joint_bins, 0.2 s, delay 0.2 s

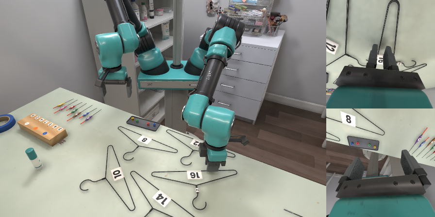R joints -10 28 111 -27 48 29, 577 -237 982, 0 0 -100, 0 -100 0, 94. L joints -11 66 61 -23 59 118, 801 128 835, 1 0 -100, 100 7 1, 18. Camera 1274 3 1409, -81 -6 -58, -6 100 -2

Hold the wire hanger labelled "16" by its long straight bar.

128 128 128 128 128 128 255 128 130 129 127 126 129 48
